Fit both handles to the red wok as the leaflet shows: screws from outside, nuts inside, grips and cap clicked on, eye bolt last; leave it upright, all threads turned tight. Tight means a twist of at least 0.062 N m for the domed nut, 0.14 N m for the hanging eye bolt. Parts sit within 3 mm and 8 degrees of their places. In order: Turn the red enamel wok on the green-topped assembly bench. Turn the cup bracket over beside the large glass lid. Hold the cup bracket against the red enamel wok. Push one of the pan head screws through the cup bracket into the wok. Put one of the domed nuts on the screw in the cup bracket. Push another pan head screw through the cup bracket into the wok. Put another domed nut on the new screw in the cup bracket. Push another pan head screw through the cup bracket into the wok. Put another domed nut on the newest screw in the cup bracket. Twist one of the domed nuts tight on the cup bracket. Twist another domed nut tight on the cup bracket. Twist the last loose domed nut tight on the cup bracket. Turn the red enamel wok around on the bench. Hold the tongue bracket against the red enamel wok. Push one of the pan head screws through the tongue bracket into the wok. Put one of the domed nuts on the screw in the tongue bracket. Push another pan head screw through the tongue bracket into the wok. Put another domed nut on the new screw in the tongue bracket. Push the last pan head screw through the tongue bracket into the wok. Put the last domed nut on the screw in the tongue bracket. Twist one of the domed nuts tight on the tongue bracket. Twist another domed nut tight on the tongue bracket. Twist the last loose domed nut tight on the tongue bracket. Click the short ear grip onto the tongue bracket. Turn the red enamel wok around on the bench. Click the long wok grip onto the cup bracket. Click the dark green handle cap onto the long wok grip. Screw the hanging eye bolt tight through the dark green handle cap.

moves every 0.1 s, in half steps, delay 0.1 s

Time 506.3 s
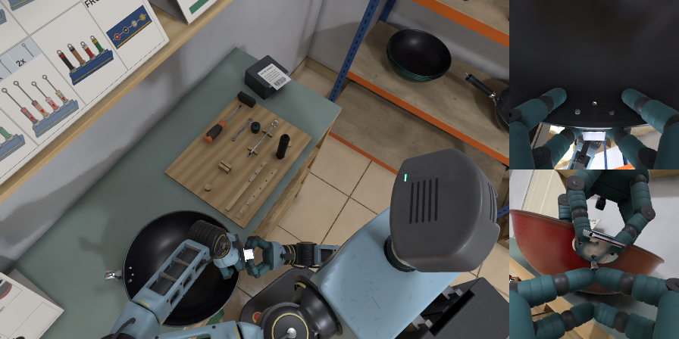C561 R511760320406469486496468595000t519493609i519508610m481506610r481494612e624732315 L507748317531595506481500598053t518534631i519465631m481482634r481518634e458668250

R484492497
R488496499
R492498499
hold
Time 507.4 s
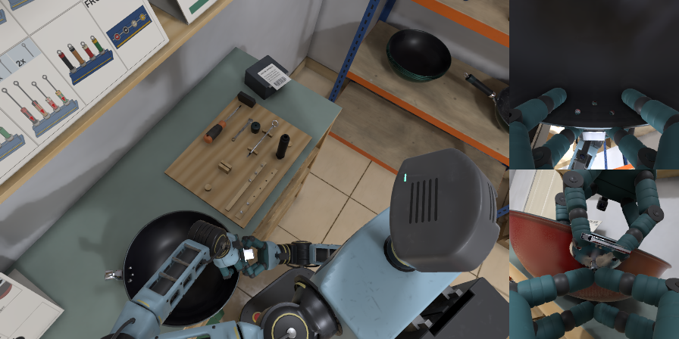C561 R508759319406468485495468595000t519493609i519508610m481506610r481494612e621732316 L507748317531595506481500598053t518534631i519465631m481482634r481518634e458668250

R498498500
R498498500
R498498500
R498500500
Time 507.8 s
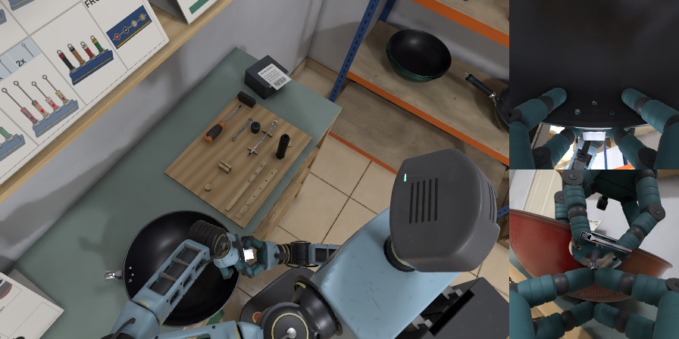C561 R507759319406468485495468595000t519493609i519508610m481506610r481494612e621732316 L507748317531595506481500598053t518534631i519465631m481482634r481518634e458668250

R498500500
R498498498
R498498498
R496496498
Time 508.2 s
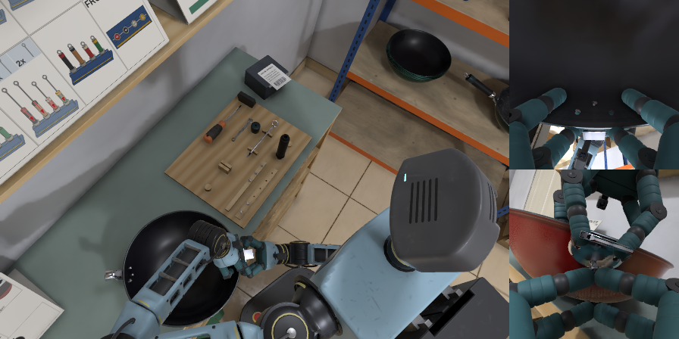C561 R507759319406468485495468595000t519493609i519508610m481506610r481494612e620732316 L506748317531595506481500598053t518534631i519465631m481482634r481518634e458668250

R496496498
R496496498
R496496498
R496496498
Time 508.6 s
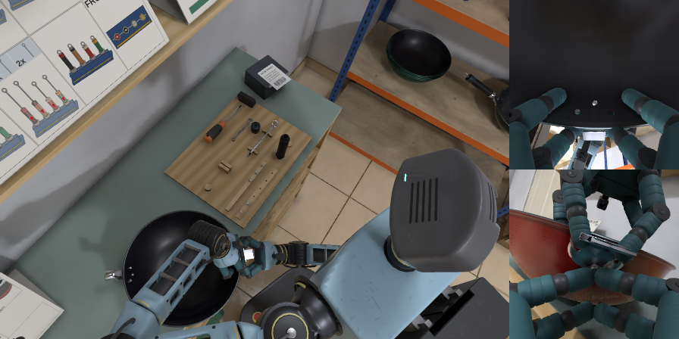C561 R505758319406468485495468595000t519493609i519508610m481506610r481494612e619732316 L507748317531595506481500598053t518534631i519465631m481482634r481518634e458668250

R498496498
R498496498
hold
hold
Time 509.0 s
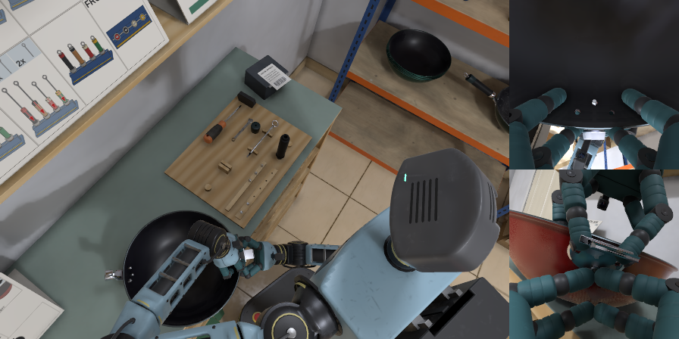C561 R505758319406468485495468595000t519493609i519508610m481506610r481494612e619732316 L507748317531595506481500598053t518534631i519465631m481482634r481518634e458668250

hold
Lm500485500r500515500
Lm500486500r500514500
Lm500486500r500514500
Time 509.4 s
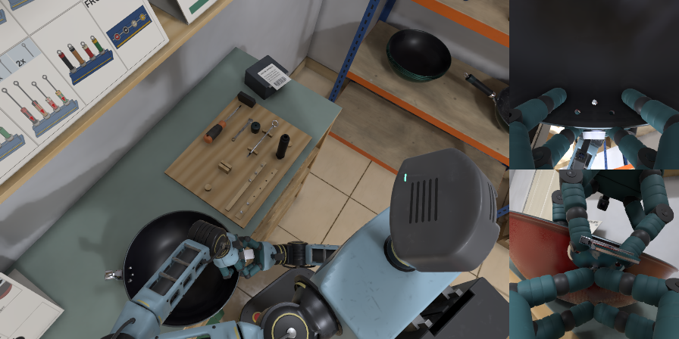C561 R505758319406468485495468595000t519493609i519508609m481506610r481494612e619732316 L506748317531595506481500598053t518534631i519465631m481482634r481518634e458668250

Lm500484499r500515499
Lm500494499r500506499
Lm500500498r500500498
Lm500504498
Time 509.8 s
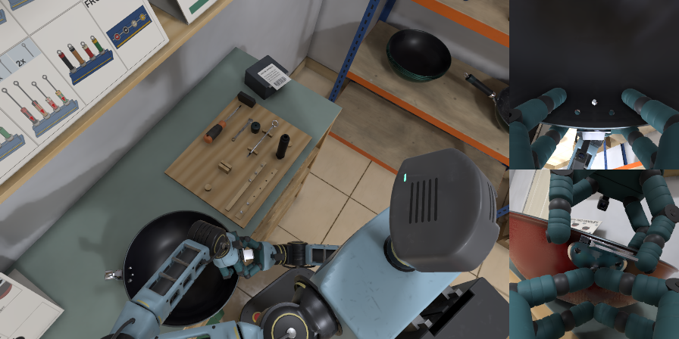C561 R505758319406468485495468595000t519493609i519508609m481506610r481494612e619732316 L506748317531595506481500598053t518534631i519465631m481464634r481535633e458668250

hold
Lr500498499
Lm500501499
hold
hold
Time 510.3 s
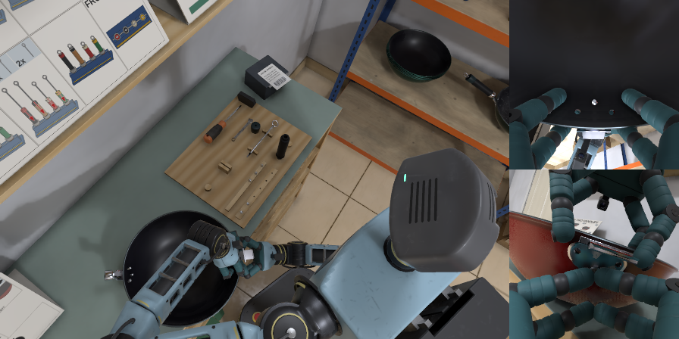C561 R504758319406468485495468595000t519493609i519508609m481506610r481494612e619732316 L506748317531595506481500598053t518534631i519465631m481469632r481531631e458668250

hold
L502492498
L498482498
L494458498
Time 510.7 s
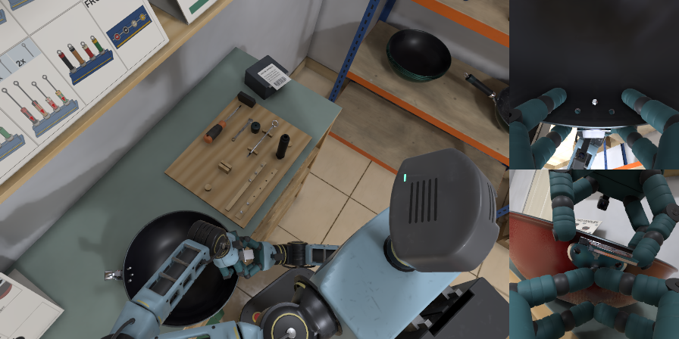C561 R504758319406468485495468595000t519493609i519508609m481506610r481494612e619732316 L506748317531595506481500598053t518534631i519465631m481469631r481531631e458668250

L490440497
L492432499
L494436498498500500500
L498456500
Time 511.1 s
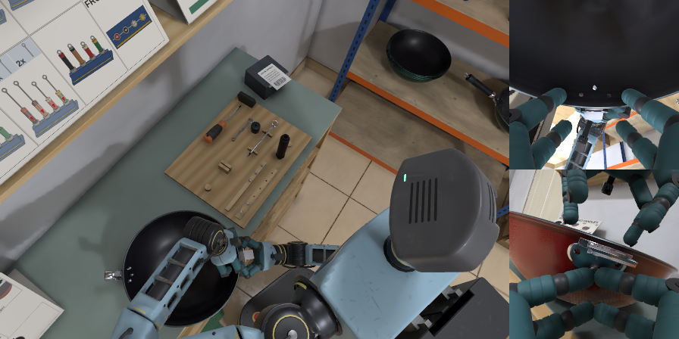C561 R505758319406468485495468595000t519493609i519508609m481506610r481494612e619732316 L505739317531595506481500598053t518534631i519465631m481469631r481531631e459666246

hold
hold
hold
L502498498
hold
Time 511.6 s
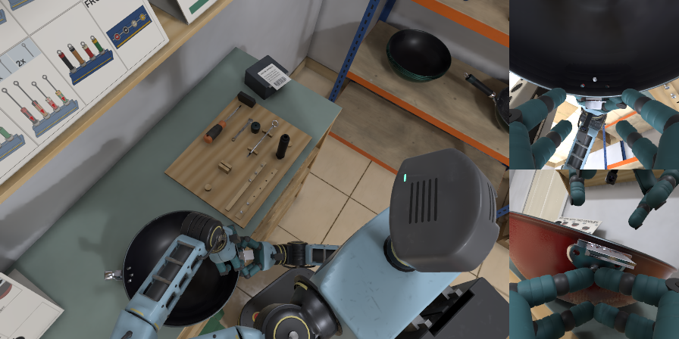C561 R504758319406468485495468595000t519493609i519508609m481506610r481494612e619732316 L504735317531595505481501598053t518534631i519465631m481469631r481531631e460665245

hold
hold
hold
hold
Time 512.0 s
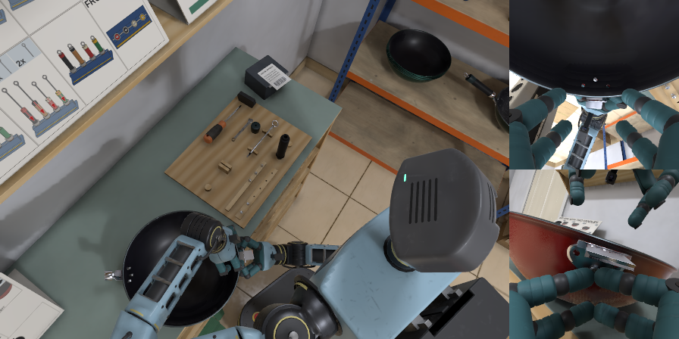C561 R504758319406468485495468595000t519493609i519508609m481506610r481494612e619732316 L504735316531595505481501598053t518534631i519465631m481469631r481531631e460665245

L509504519500504502500t500501491i500501486m500497487r500503487
L515510539498508506500t500494482i500506482m500502482r500498482
L524520570495514510500t500494483i500506483m500503483r500497483e482484623
L531526593493518511500t500494488i500506488m500505488r500495488e489478658
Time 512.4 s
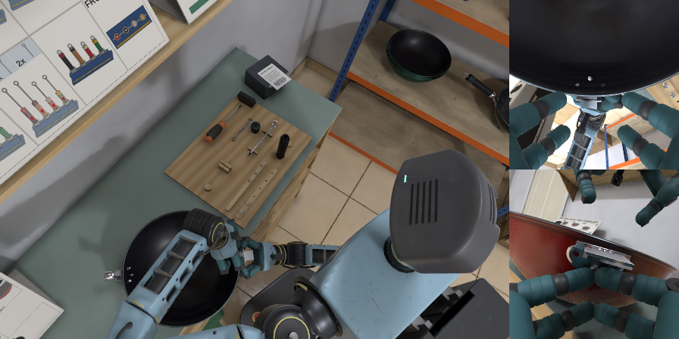C561 R504758319406468485495468595000t519493609i519508609m481506610r481494612e619732316 L505736320530595504483502599045t519531619i519469619m481470619r481530619e459665249

L537530609495522512500t500493493i500507492m500507492r500494492e502484671
L541532616497522512500t500492496i500508495m500508495r500493495
L543534618499524510500t500491498i500509498m500509498r500491498
L543534618501524510500i500506499m500506499r500490499
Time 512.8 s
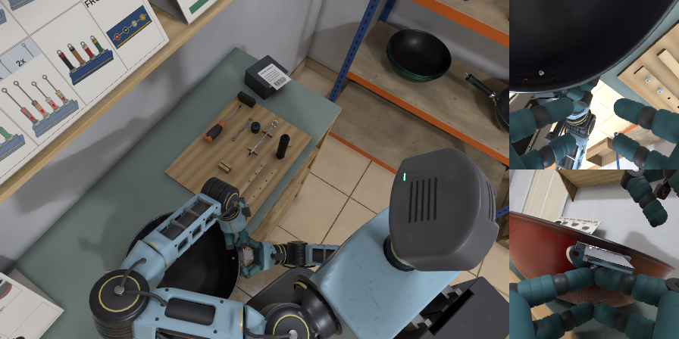C561 R504758319406468485496468595000t519493609i519508609m481506610r481494612e619732316 L509740334525597497493505600031t519523610i519476610m481476610r481524610e458662275

L543534618501524508500t500495500i500505500m500505500r500495500
L541534618504524506500t500496500i500505500m500505500r500495500
L540532620506524502500t500498499i500503498m500504498r500497498
L539534618506524500500t500494496i500510494m500510494r500490494
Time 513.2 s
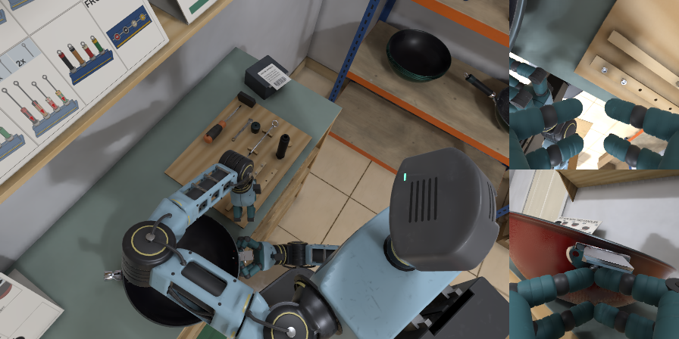C561 R505758319406468485495468595000t519493609i519508609m481506610r481494612e619732316 L516747356520598493508506599015t519515609i519484609m481484609r481516609e465666297

L539534618508524499500t500498499i500503498m500503498r500497498
L537534613508524499500t500495497i500507496m500507496r500493496
L532528597508520497500t500502502i500497503m500497503r500504503
L526522574508514497500t500502502r500504503
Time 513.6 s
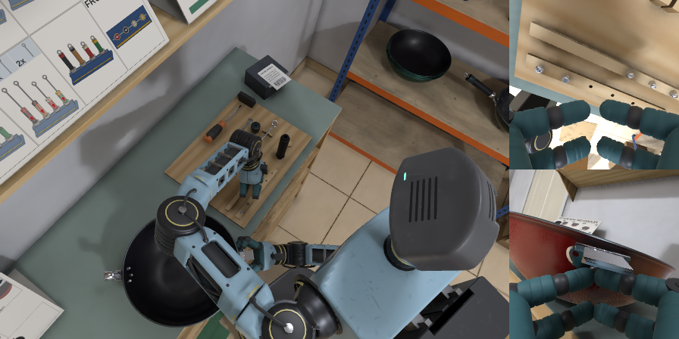C561 R505758319406468485496468595000t519493609i519508609m481506610r481494612e619732316 L521752372520598492520504598006t519512607i519489606m481490606r481510606e477672313

L516512545506508498500i500496504
L508506523
hold
hold
